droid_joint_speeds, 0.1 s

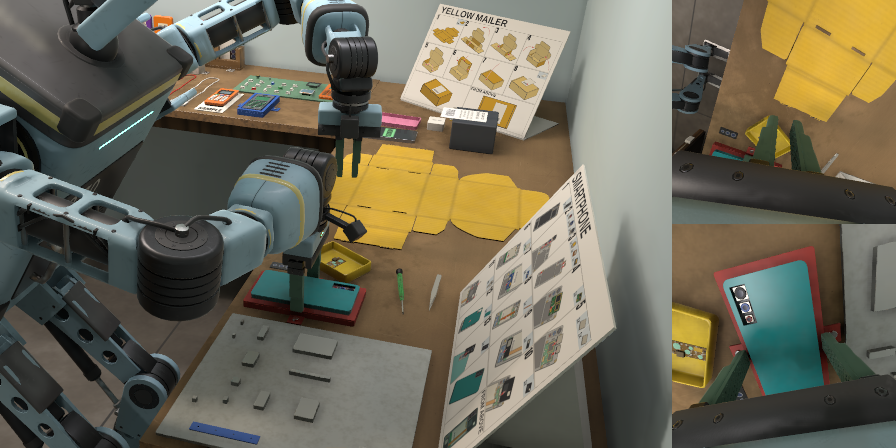R joints 113 14 -88 97 -98 91 -98, 471 1 26, 0 1 -100, 0 -100 -1, 88. L joints 154 46 -119 111 -71 78 160, 482 231 142, 1 -2 -100, 98 21 1, 16. Torso joints 346. Base. Camera 728 -940 676, -19 86 -48, 97 24 4

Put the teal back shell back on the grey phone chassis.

[0.08, 0.00, 0.06, 0.00, 0.08, 0.07, -0.01, 0.20, 0.00, 0.00, 0.00, 0.01, 0.00, 0.00, 0.00, 0.85, 0.000, 0.000, 0.000, 0.00]
